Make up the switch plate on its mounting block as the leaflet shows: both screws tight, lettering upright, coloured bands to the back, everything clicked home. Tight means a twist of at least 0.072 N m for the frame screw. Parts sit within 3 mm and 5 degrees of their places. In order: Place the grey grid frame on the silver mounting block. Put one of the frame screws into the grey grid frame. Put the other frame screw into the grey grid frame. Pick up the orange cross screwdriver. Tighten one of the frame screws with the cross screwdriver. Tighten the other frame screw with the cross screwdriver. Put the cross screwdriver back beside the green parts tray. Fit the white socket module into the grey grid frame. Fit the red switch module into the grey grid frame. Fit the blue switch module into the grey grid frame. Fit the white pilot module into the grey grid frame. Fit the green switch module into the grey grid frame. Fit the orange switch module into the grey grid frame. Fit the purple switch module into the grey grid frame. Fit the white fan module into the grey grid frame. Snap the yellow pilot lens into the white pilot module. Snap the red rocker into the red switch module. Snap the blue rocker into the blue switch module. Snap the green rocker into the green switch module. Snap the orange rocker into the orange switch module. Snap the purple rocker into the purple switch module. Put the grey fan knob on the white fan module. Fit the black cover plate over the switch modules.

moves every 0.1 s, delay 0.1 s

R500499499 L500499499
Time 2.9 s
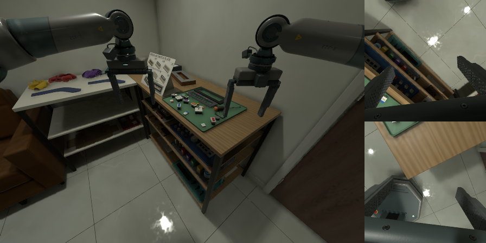C537 R561570352500600500600500500128e630516305 L452567370500600500400500500128e389512314 E500537

E511505
E536517
E567532
E590543
E594545
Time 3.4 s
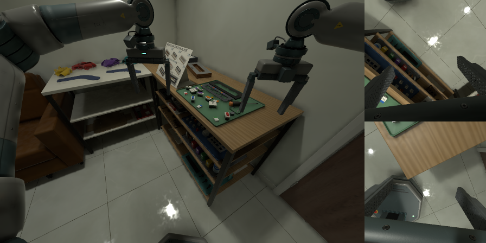C542 R580569342500600500599500484128e640515284 L476565377500600500401500516128e404511332 E509541

E574535
hold
hold
hold
hold
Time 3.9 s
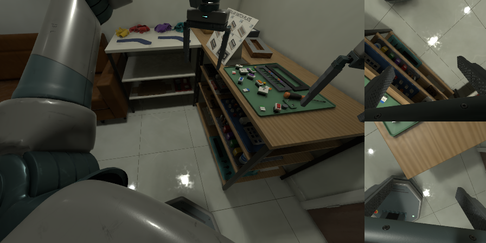C550 R611566315500600500589500455128e651512241 L522562379500600500411500545128e440508359 E527550

hold
hold
hold
R499498499 L499498499
R499494499e500496502 L499495499e502497501
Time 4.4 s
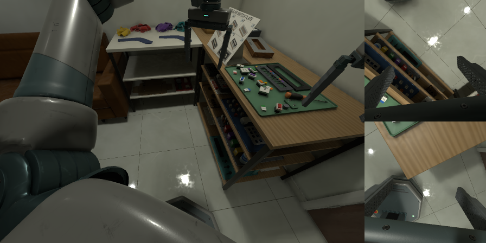C550 R611566315500600500589500455128e651512241 L522562379500600500411500545128e441508359 E527550

R499489499e500490502 L499489499e502491501
R499482499e500483502 L499482499e502484501
R499476499e500477502 L499475499e502478501
R499469499e499473502 L499469499e502473500
R499465499e499471503 L499465499e503470500
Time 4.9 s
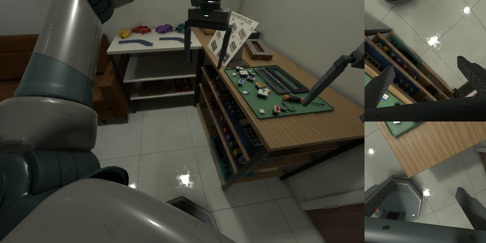C550 R611566315500600500589500455128e651512241 L522562379500600500411500545128e440508359 E527550

R499463499e498469503 L499463499e503469500
R499465499e499469503 L499465499e503470500
R499467499e499470502 L500467499e503470500
R499471499e500472502 L500471499e503472501
R500471499e500472502 L500471499e502472501
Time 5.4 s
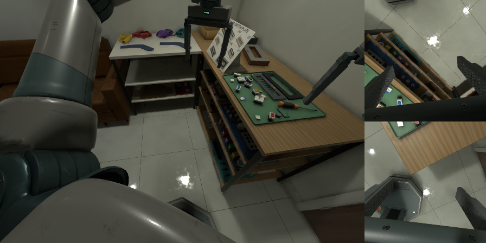C550 R611564315500600500589500455128e650511241 L522560379500600500411500545128e441507358 E527550

R500470499e500471502 L499470499e502472501
R500469499e500471502 L499469499e502471501
R499468499e499470503 L499468499e502471501
R499468499e499470503 L499468499e503471501
R499469499e499471503 L499469499e503471501
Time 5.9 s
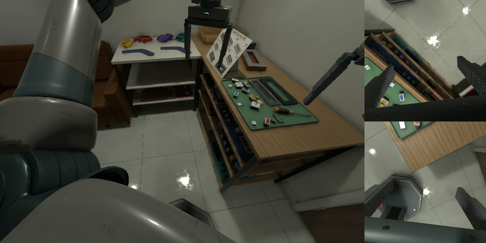C550 R611564315500600500589500455128e650512241 L522560379500600500411500545128e441508358 E527550

R499469499e499471503 L499469499e503471501
R499470499e500472503 L499470499e502471501
R499468499e499470503 L499468499e503470501
R499469499e499470502 L499469499e503471501
R499470499e499471502 L499470499e503472501
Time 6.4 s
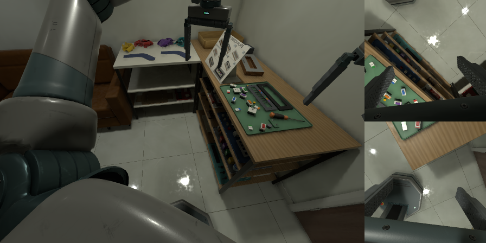C550 R611564314500600500589500455128e650512241 L522560379500600500411500545128e440508358 E527550

R499471499e499472503 L499471499e503473501
R499471499e500473503 L500471499e503473501
R499473499e500474503 L500474499e502474502
R499478499e501477503 L499478499e502477502
R499485499e501484502 L499485499e502484502
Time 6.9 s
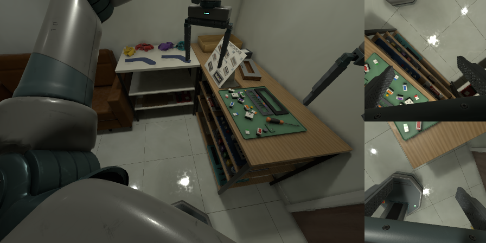C550 R611564314500600500589500455128e650512241 L522561379500600500411500545128e441508358 E527550

hold
hold
hold
hold
hold
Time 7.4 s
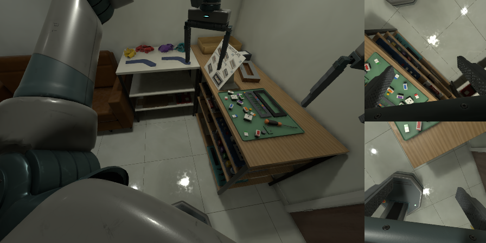C550 R611566314500600500589500455128e651512241 L522562379500600500411500545128e440508358 E527550

B501503497
B503508493
B506514488
B508519485
B509523481
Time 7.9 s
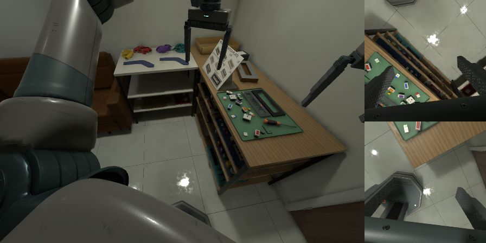C550 R611566315500600500589500455128e651512241 L522562380500600500411500545128e440508358 E527550

B511527477
B513532472
B515536468
B517540465
B519544462
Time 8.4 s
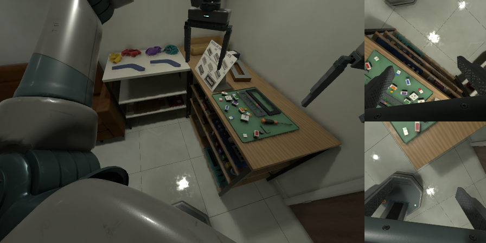C550 R611566315500600500589500455128e651512241 L522562379500600500411500545128e440508359 E527550

B521549458
B522552455
B524555453
B525557450
B526560447
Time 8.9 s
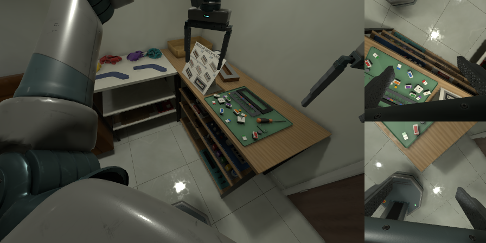C550 R611566315500600500589500455128e653512241 L522562380500600500411500545128e440508355 E527550

B527563445
B529566443
B530567441
B531568440
B531570439
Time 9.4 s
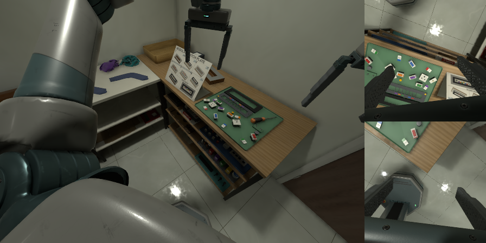C550 R611566315500600500589500455128e653512241 L522562380500600500411500545128e440508355 E527550

B532571438
B532571438
B532571438
B532571438
B532571438
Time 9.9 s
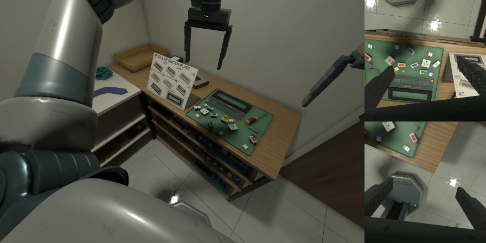C550 R611566315500600500589500455128e653512241 L522562379500600500411500545128e440508354 E527550

B532570438
B531569439
B530568441
B529566443
B528564444
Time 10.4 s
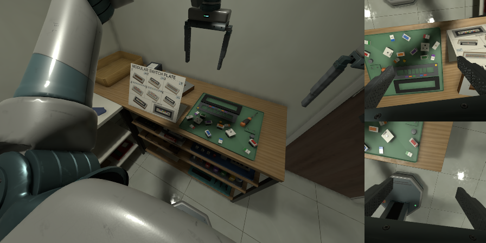C550 R611566315500600500589500455128e653512241 L522562379500600500411500545128e440508355 E527550

B527562446
B526559448
B525556451
B523553454
B521550457
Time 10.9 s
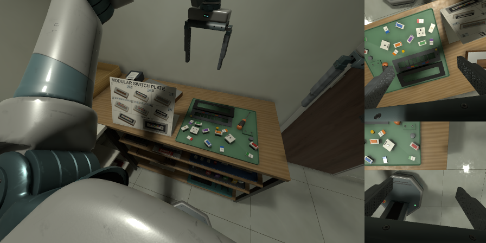C550 R611566315500600500589500455128e653512241 L522562379500600500411500545128e441508355 E527550

B520546460
B518542463
B516538466
B514534470
B512530474
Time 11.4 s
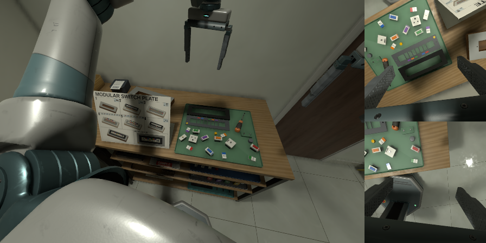C550 R611566314500600500589500455128e652512240 L522562379500600500411500545128e440508356 E527550

B510525479
B508521483
B506516487
B504511490
B502505495
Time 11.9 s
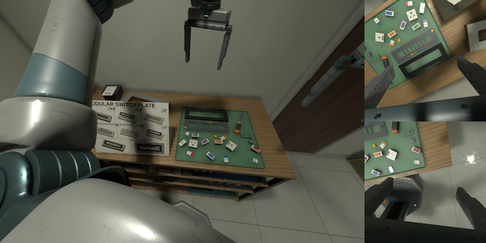C550 R611566314500600500589500455128e651512240 L522562379500600500411500545128e441508357 E527550

hold
hold
hold
hold
hold
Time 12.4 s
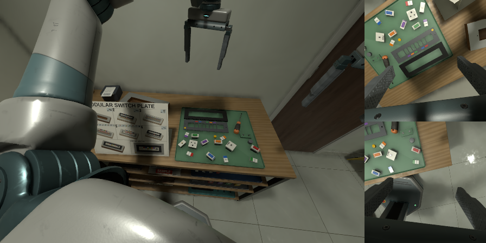C550 R610566314500600500589500455128e650512241 L522562379500600500411500545128e440508359 E527550

R503504492500504500500 L501509502500499500500
R510510483500508500500 L504520505500496500500
R520520468500516500500 L509538509500484500500
R528528456500523500500 L514553514500472500500
R535535447500529500500e521525443 L517566518500461500500e518527511
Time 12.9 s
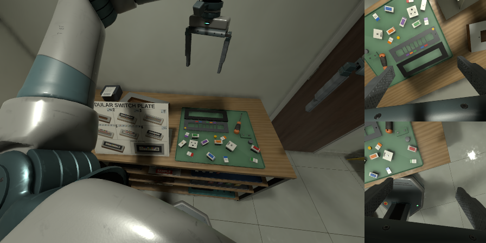C550 R614569309500600500584500446128e653514236 L524569381500600500407500538128e442510359 E527550

R538539441500533500460e520528435 L519573520501455500460e522530511
R539540439500534500460 L519576521501451500460e525533511
R538541437500535500460 L518577521501450500460e526535510
R539541437500535500463 L518578521501450499460e529538510
R539541438499535500500 L518579522501450499460e531538508
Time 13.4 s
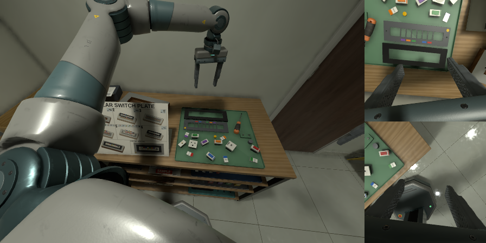C550 R629585287500600501554501416068e660525211 L531597390499600499403499477073e449521364 E527550

R539541438499534500500 L518579522501450499460
R538541438499534500500 L518579522501449499460
R537540439499533500500 L517579521501449500482
R535538442500532499500 L516579519501450500500
R529531452499526499500 L513578516501451500500
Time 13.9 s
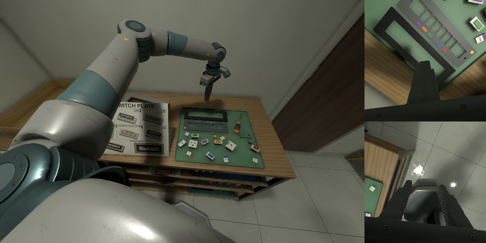C550 R646603262499600500506500400055e659543177 L539631399499600499444499417000e464540367 E527550

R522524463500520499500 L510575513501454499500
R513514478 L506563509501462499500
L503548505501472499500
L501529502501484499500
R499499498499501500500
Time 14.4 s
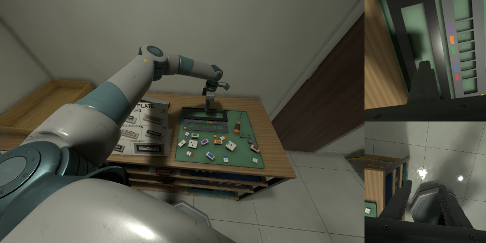C550 R652609253500600500489500401055e656549167 L542654403499600499487499401000e471554366 E527550

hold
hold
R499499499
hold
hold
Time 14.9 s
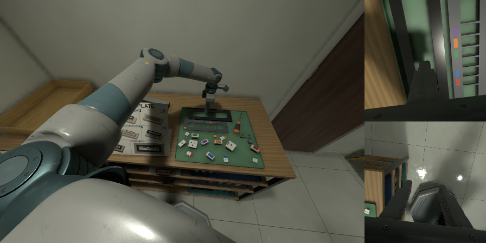C550 R652609252500600500488500401055e656549168 L542656403500600500491500400000e472556366 E527550

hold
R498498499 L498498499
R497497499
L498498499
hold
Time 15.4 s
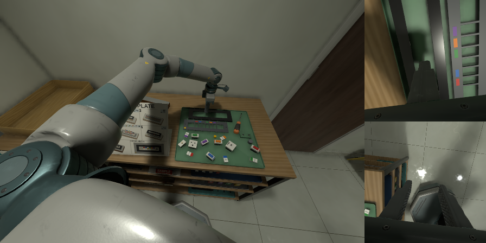C550 R652609252500600500488499401055e656549167 L542656403500600500491500400000e472556366 E527550

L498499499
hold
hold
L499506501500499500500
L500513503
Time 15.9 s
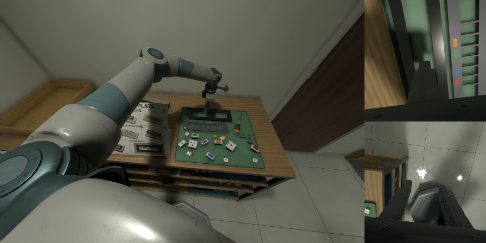C550 R652609252500600500488499401055e656549167 L542656403500600500491500400000e471556366 E527550

L500521503
L500523503
L500518505
L500512507
L500505510
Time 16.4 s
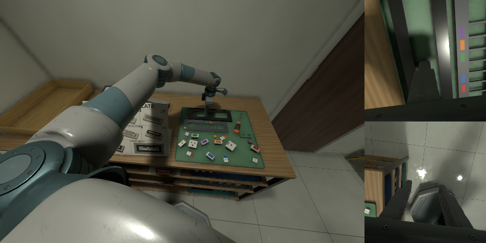C550 R652609252500600500488499401055e656549167 L542664404500600500491500400000e475562364 E527550

L500501512
hold
L499499505
L498497499
L498496495
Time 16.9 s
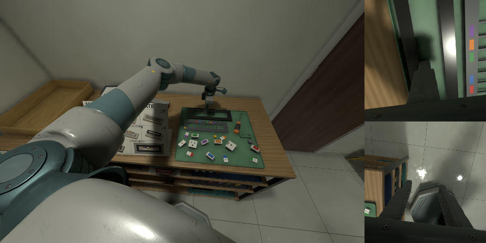C550 R652609252500600500488500401055e656549167 L542664408500600500491500400000e477564364 E527550

hold
L498497496
hold
hold
hold
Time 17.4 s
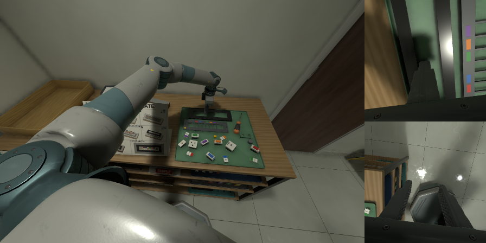C550 R652609252500600500488500401055e656549167 L542663406500600500491500400000e476563364 E527550

L499490499
L499480497e501487502
L498467489e492473504
L496461477
L493466457
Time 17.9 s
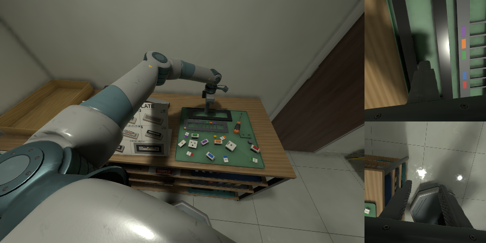C550 R652609252500600499488499401055e656549167 L542658405500600500491500400000e474559365 E527550

L491477441500500500540
L490490432500500500540
L490500433500500500540
L492509448499500500540
L494515465499500500539
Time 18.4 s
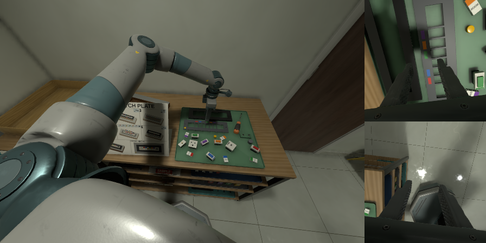C550 R652609252500600500488500401055e656549168 L540652381500600501491501400080e464546367 E527550

L496513482
L498508492
hold
hold
hold
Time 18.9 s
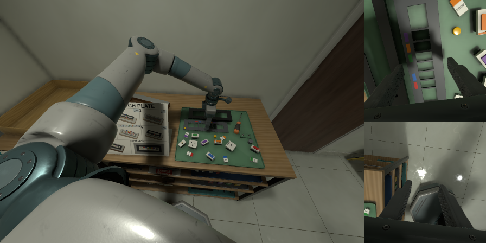C550 R652609252500600499488499401055e656549168 L539655377500600501492501400089e464548367 E527550

L499507500
L499515500
L498521500
L498522501
L498518500
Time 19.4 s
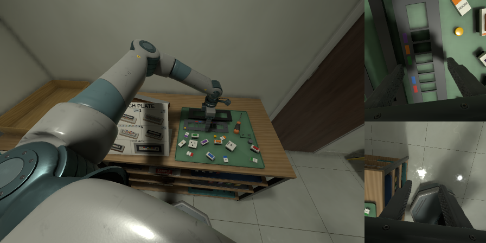C550 R652609252500600500488500401055e656549168 L539659377500600500491500400089e465550367 E527550

L499512500
L499506500500500500500
L499502499
hold
hold
